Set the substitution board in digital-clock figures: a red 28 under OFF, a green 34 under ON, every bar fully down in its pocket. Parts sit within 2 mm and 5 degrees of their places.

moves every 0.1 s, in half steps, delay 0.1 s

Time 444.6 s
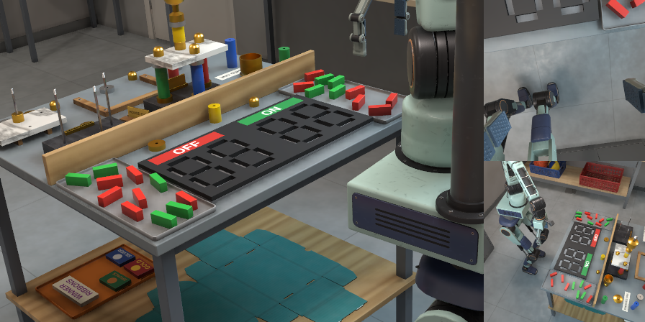C526 R561628638500600500565500576138e570517561

hold
B505500497
B518500490
B534501482
B546501476
B550501474
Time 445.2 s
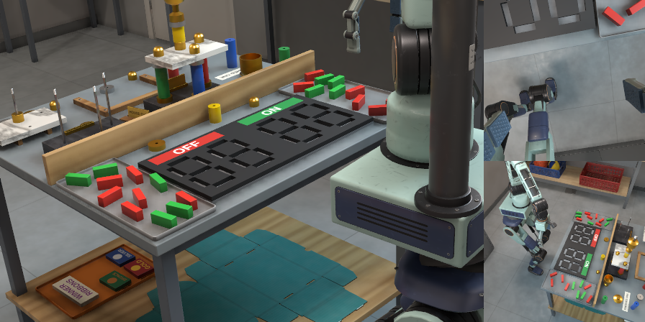C526 R558628645500600501568500573138e565517566

B545500476
B533500483
B516500491
hold
hold
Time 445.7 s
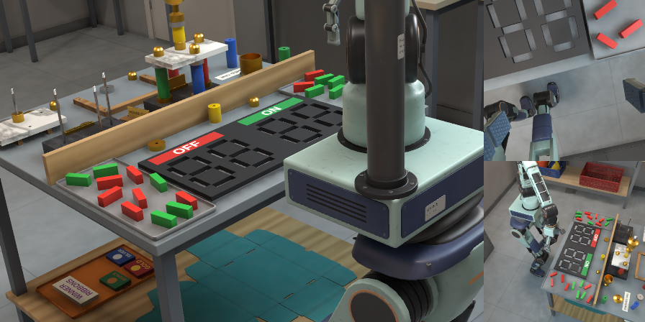C526 R552628658500600500573500569138e553517580

hold
hold
hold
R505508509500508500460
R510518520500516500460
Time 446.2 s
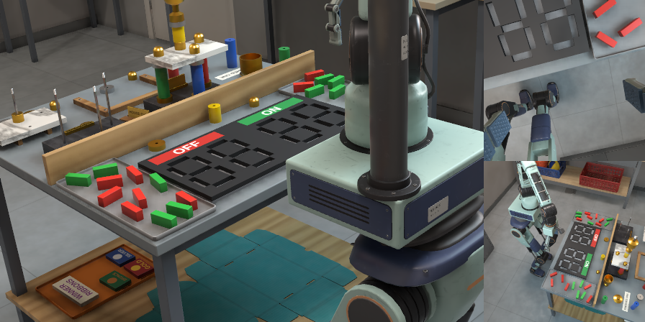C526 R553628657500600500573500568138e554517580

R516530530500522500460
R520536535500528500460
R521540541500532500460
R523542544500534500460
R526542545500536500460
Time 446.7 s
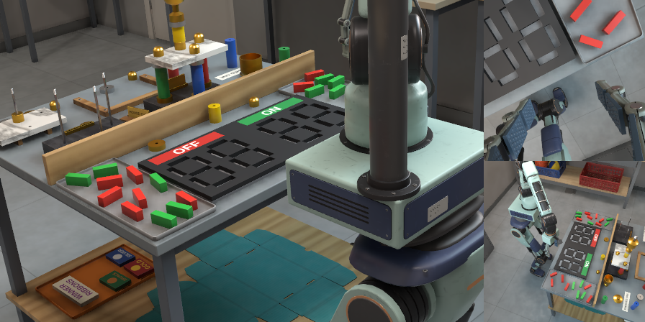C526 R557637667500600500588500548076e555522590

R525542544502536499461
R523542544502536499500
R523542544502534499500
R525542544502534499500
R525544544502536499500
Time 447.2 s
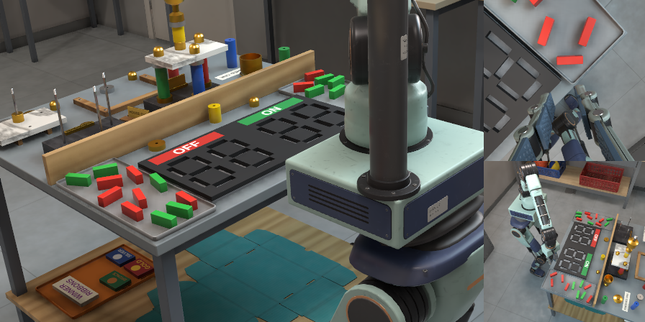C526 R564649679500600500599500516030e556531604

R523544544500536500500
R524544546500536500500
R526544545502536499500
R524542542502534499500
R520540539502532499500
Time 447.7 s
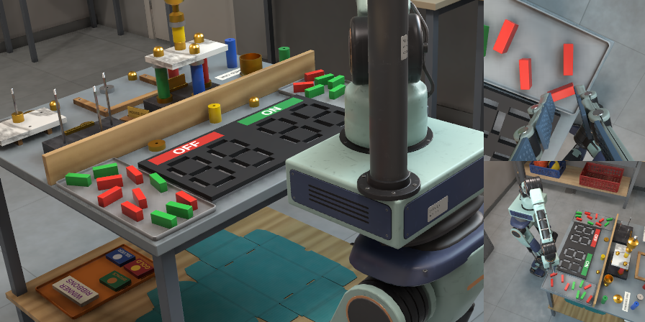C526 R570660690500600499599500485030e557544617

R517538534502528499500
R514532527503522501500
R510524520503516501500
R506516512502510499500
R503512505
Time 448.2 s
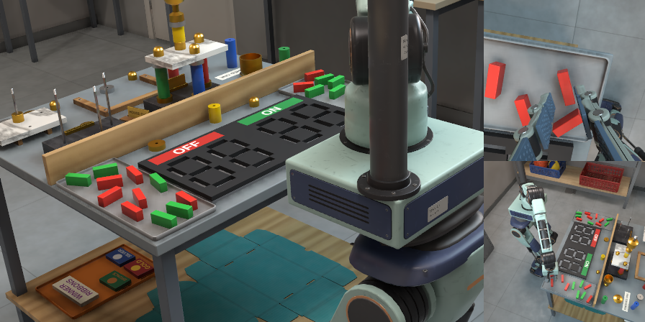C526 R575670698500600500592500461030e558555624

R501506502
hold
hold
hold
R501514497
R503526492
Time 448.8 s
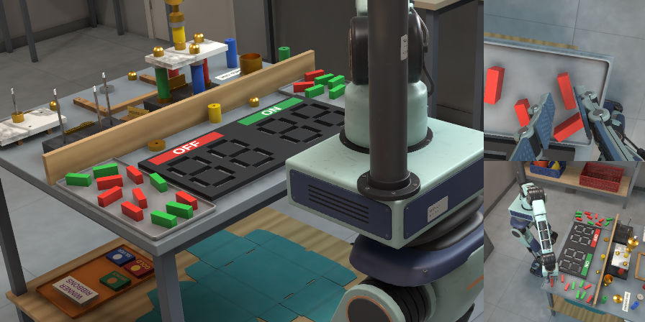C526 R575671699500600500592500460030e558557625

R504530494
R502526499500500500479
R500518500
R500508500
hold
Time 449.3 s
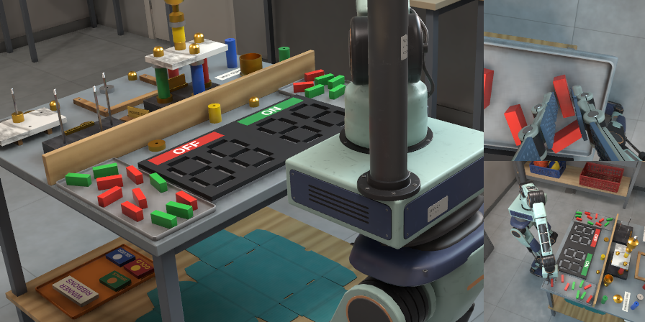C526 R576677698500600500592500460016e559560626

hold
R500478500
R496456497500502500500
R478444480500504500500
R458452461500508500500
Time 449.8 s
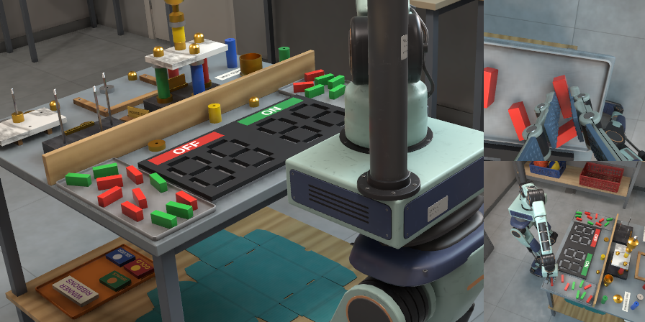C526 R575673698500600500591500460015e558557625

R439468442500510500500
R427486427497512499500
R420496424497512499500
R419500425498512501500
R418500423498512501500
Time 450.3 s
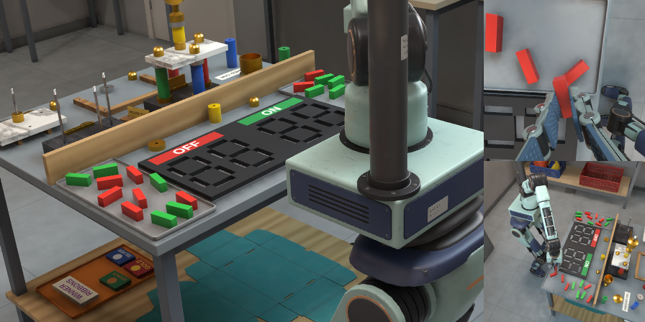C526 R561665684500600501588500452015e548541614

R420500424498512501500
R421500426498512501500
R419500425498512501500
R420498424500510500500
R420500424500510500500
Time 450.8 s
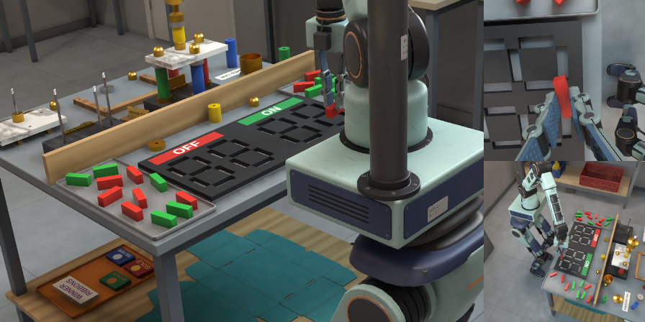C526 R539666663500600501582500442015e536531602

R420500424498512501500
R421500426498512501500
R420500424498512501500e472484458
R420500424498512501500
R429502431498510501500
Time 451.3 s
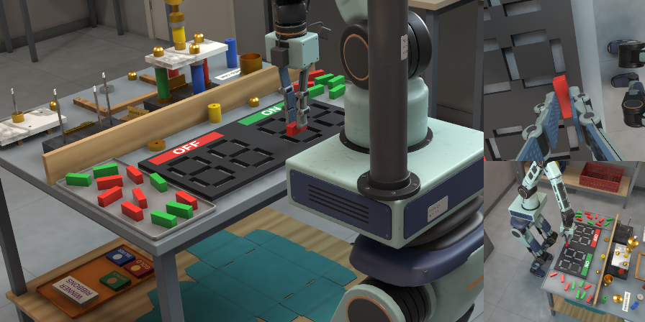C526 R514666640500600501574500433015e526525590

R435506439498508501500
R449512454500508500500
R466518468
R483518484498502501500
R495514496
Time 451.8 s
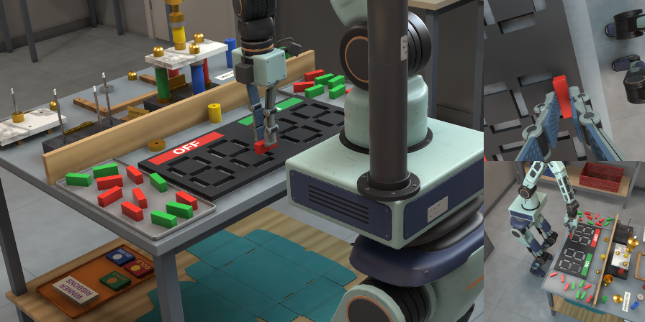C526 R499668626500600501569500427015e518524583

hold
R500502500
hold
hold
hold
R496502502500502500500
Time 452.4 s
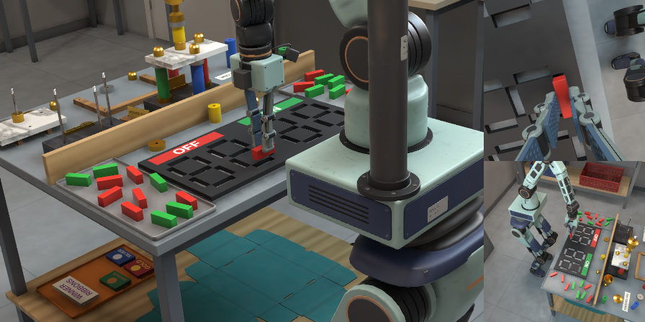C526 R498670625500600500569500427015e517525584

R495504503
R496506502
R498508501
R500510500
R500510500
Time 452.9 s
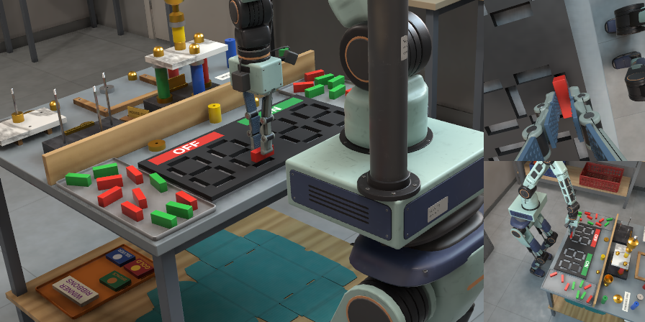C526 R497672625500600500568500427015e516526585

R502512499
R500512500
R500510500
R500508500
R500510500
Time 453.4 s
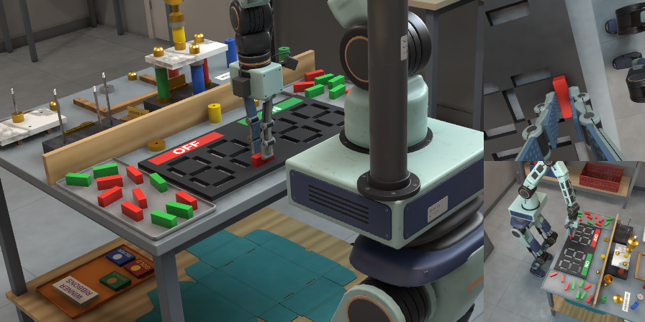C526 R497674625500600500568500427015e515528587

R500510500
R500508500
R500506500500500500515
R500504500
hold
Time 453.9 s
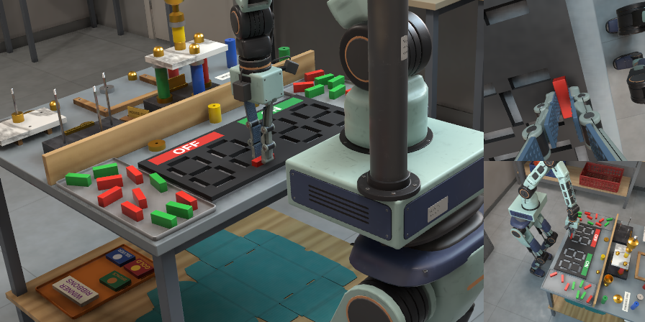C526 R497677625500600500568500427018e514529588

hold
hold
hold
R499480498500498500500
R494460496500494500500
R477458490500484500500
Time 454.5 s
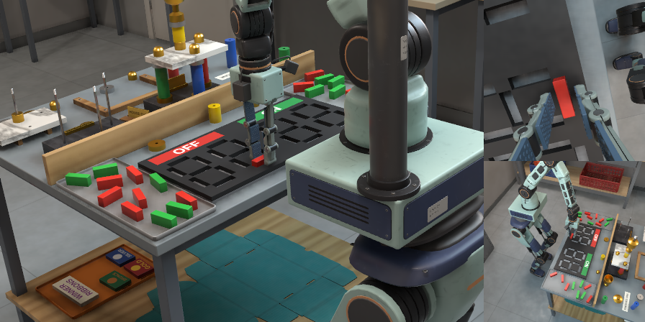C526 R497675625500600500568500427030e514528587

R459468481500472500500
R441480472500466500500
R435492466500462500500
R430498464500460500500
R431500466500462500500
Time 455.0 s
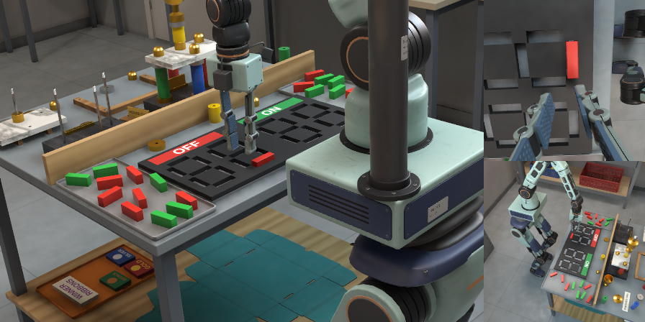C526 R485668620500600500585500447030e513525580

R431500466500462500500
R431500466501462502500
R431500466499462503500
R431502466498462501500
R429502467500462500500
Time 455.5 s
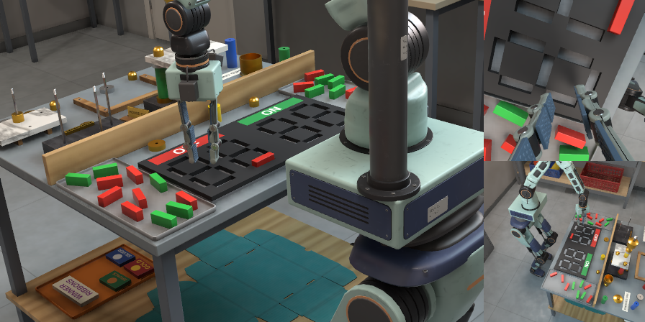C526 R468668611500600501597500477030e506527577

R430500464501462502500
R430500464499462503500
R431502466499462503500
R437506469500464500500
R443508473500468500500
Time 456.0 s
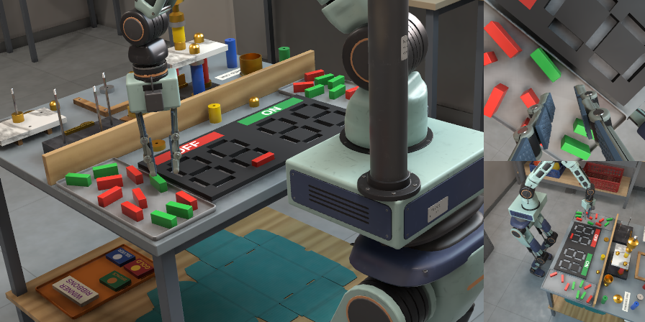C526 R449668602499600500599501513030e499532575

R458512479501476502500
R468514485499482503500
R481512489499488503500
R494510496
R497506499
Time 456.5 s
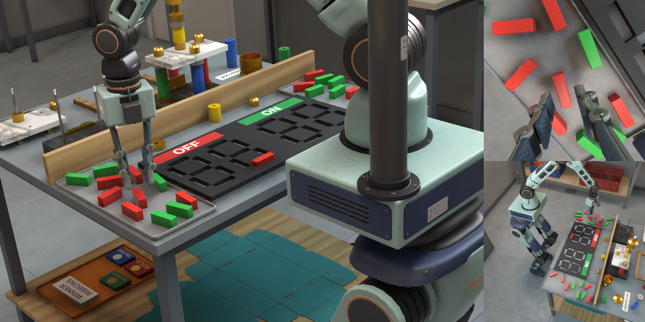C526 R437671596499600500593501537030e493537575

R498502501500500500500
R500500500
hold
hold
hold
R498512501
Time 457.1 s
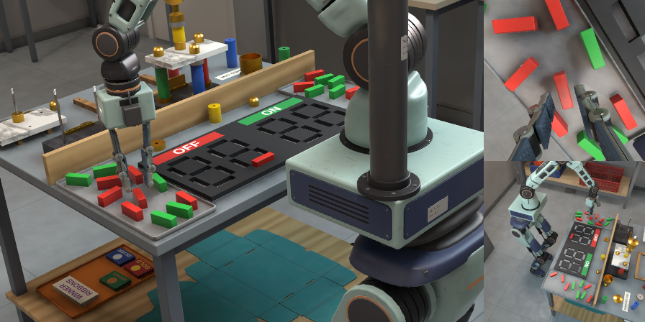C526 R436672595499600500593501538030e492537575

R496522502
R498526501
R500522500500500500479
R500514500
R501508502
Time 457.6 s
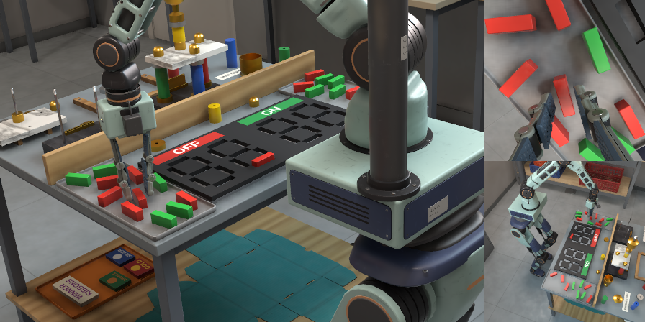C526 R436677596499600500593501538029e490540576

hold
hold
R500502500
R500502500500500500493
R500498500
R500478500e513488503
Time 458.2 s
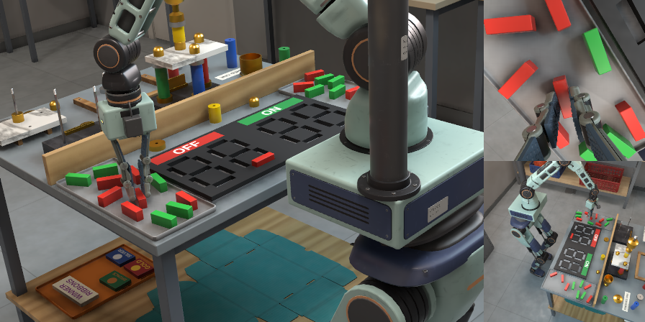C526 R436677596499600500593501538015e489540576

R504456503500498500500
R523446515500494500500
R549450529500488500500
R572468544500484500500
R587486556499482498500
